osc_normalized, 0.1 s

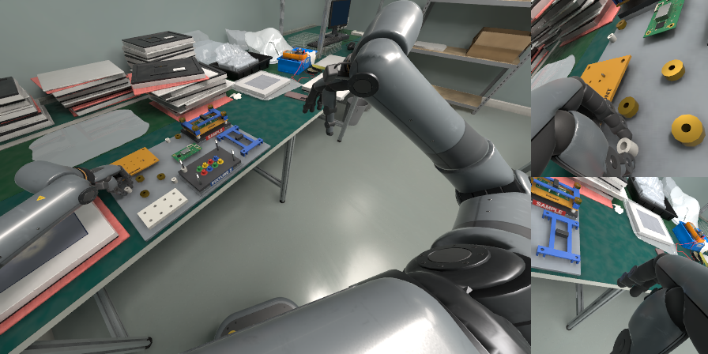R 505 -291 264, 0 0 -100, 100 0 0, 96, tips 17 -13 122, 29 106 123, 6 107 125, -18 107 121. L 631 338 29, 6 -1 -100, -98 21 -6, 4, tips 16 -31 123, 24 -58 125, 6 -44 72, -13 -40 64. Base. Camera 125 -22 525, 63 -19 -75, -29 -96 0

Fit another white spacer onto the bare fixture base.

[0.000, 0.000, 0.000, 0.000, 0.000, 0.000, -1.00, 0.000, 0.000, 0.000, 0.000, 0.000, 0.000, 0.000, 0.000, 0.000, 0.000, 0.000, 0.000, -0.013, -0.066, 0.069, 0.000, 0.000, 0.000, 1.00, 0.000, 0.000, 0.000, 0.000, 0.000, 0.000, 0.000, 0.000, 0.000, 0.000, 0.000, -0.006, 0.000, 0.000, 0.000]
